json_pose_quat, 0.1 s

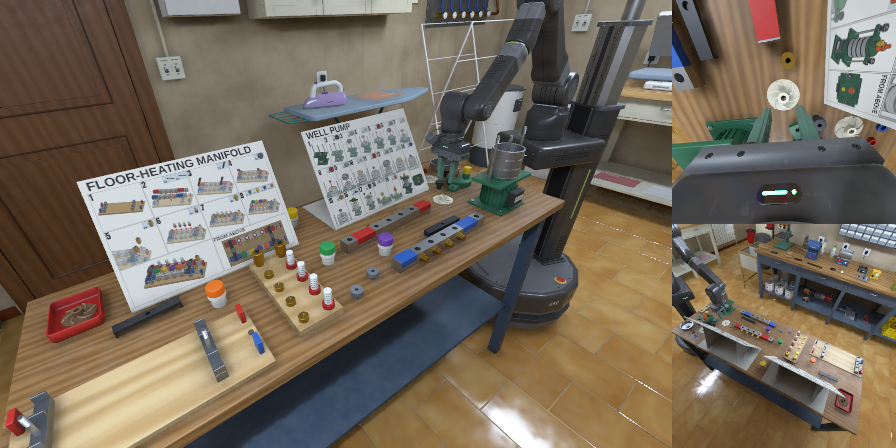R 590 211 865, 0 0 -100, 37 -93 0, 35. Base. Camera 1131 1086 1297, -16 -84 -52, -98 21 -4
{"arm": {"position": [0.590, 0.211, 0.865], "rotation": [0.000, -0.982, -0.188, -0.001], "gripper": 0.035}, "base": [0.000, 0.000, 0.000]}

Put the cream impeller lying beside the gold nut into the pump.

{"arm": {"position": [0.592, 0.210, 0.839], "rotation": [0.000, -0.994, -0.106, 0.000]}}
